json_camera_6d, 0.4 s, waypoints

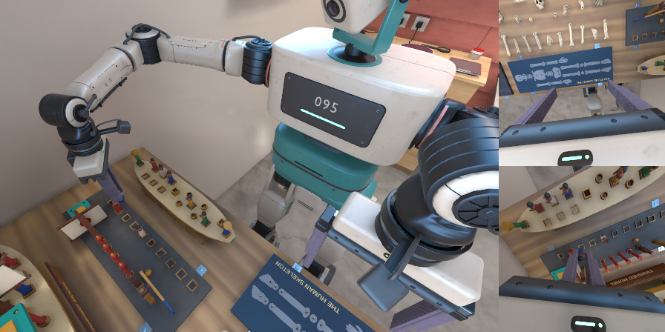R -361 74 638, -3 70 72, 33 68 -65, 18. L 153 184 353, -3 69 72, -78 -47 42, 128. Base. Camera 644, 3 -69 -72
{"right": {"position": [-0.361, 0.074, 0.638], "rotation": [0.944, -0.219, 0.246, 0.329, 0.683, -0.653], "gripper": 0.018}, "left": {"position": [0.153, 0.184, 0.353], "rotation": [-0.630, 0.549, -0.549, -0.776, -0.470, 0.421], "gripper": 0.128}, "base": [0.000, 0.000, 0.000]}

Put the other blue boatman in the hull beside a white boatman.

{"right": {"position": [-0.337, 0.059, 0.650], "rotation": [0.935, 0.269, -0.229, -0.352, 0.662, -0.662], "gripper": 0.000}, "left": {"position": [0.153, 0.183, 0.353], "rotation": [-0.630, 0.549, -0.549, -0.776, -0.470, 0.421], "gripper": 0.128}, "base": [0.000, 0.000, 0.000]}
